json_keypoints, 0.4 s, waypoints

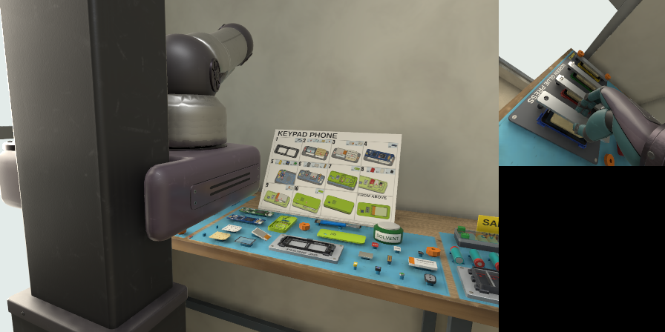R 422 480 873, 0 0 -100, -1 100 0, 19, tips 15 29 125, 24 63 125, 6 63 126, -10 43 56, -22 42 51. Base. Camera -334 -307 1130, 89 43 -17, 44 -90 2
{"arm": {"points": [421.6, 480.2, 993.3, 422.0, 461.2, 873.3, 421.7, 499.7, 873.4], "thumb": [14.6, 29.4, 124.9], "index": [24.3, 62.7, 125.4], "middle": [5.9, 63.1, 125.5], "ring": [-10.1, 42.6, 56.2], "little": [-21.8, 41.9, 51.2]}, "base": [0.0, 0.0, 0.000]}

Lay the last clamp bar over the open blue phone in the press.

{"arm": {"points": [421.7, 482.1, 986.5, 421.8, 470.3, 866.5, 421.8, 494.2, 866.5], "thumb": [16.7, 51.7, 117.9], "index": [22.0, 52.6, 122.6], "middle": [5.9, 52.1, 120.5], "ring": [-10.2, 42.8, 55.8], "little": [-21.2, 41.1, 52.0]}, "base": [0.0, -0.1, 0.000]}
